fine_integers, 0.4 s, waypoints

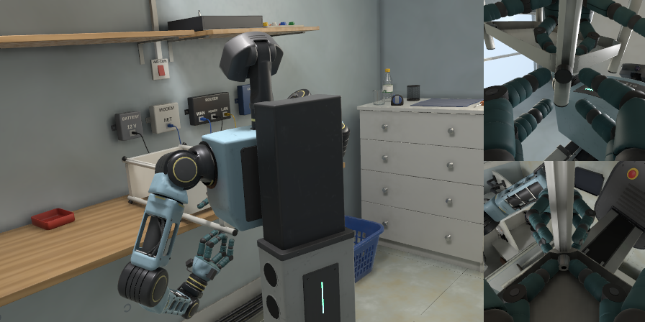R 282 35 836, -52 51 -68, 18 -71 -68, 112, tips 19 -92 115, 19 92 115, -19 11 132, -19 -13 132. L 234 61 801, 11 -70 71, -10 70 70, 26, tips 19 21 131, 19 -21 131, -19 -20 131, -19 20 131. Base. Camera -944 601 1346, 86 -46 -23, -48 -87 -8
28226,3468,83631,-23502,-4797,5847,11170,1850,-9219,11497,1857,9229,11517,-1857,1144,13172,-1857,-1296,13244,23443,6127,80138,7789,598,1399,2572,1899,2117,13085,1857,-2075,13129,-1857,-1999,13088,-1857,2021,13077,0,0,0

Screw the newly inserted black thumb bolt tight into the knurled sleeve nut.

28254,3453,83643,-23504,-4799,5858,11170,1851,-9171,11489,1857,9157,11581,-1857,-26,12754,-1857,-130,12792,24210,7546,81084,5735,4580,-8747,2616,1901,2090,13089,1857,-2033,13119,-1857,-2023,13074,-1857,2032,13076,1,-2,0
